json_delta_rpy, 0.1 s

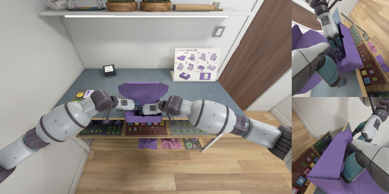R 660 -15 844, 59 8 -80, -5 100 6, 56, tips 21 20 153, 30 96 154, 5 97 155. L 646 127 872, 43 13 -90, -28 96 1, 67, tips 22 -17 153, 30 -105 155, 6 -105 154. Base. Head 0 45. Camera 192 1 1448, 71 0 -70, 0 -100 0

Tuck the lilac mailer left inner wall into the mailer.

{"right": {"middle": {"middle_x": 1.0, "middle_y": -1.3, "middle_z": -0.2}}, "left": {"position": {"x": 5.3, "y": 0.4, "z": -2.0}, "rotation": {"roll": 0.0, "pitch": -0.7, "yaw": -3.5}, "grip": 0.52, "thumb": {"thumb_x": 0.1, "thumb_y": -1.8, "thumb_z": 0.0}, "index": {"index_x": -0.1, "index_y": 1.2, "index_z": 0.0}, "middle": {"middle_x": 0.0, "middle_y": 2.0, "middle_z": 0.0}}}
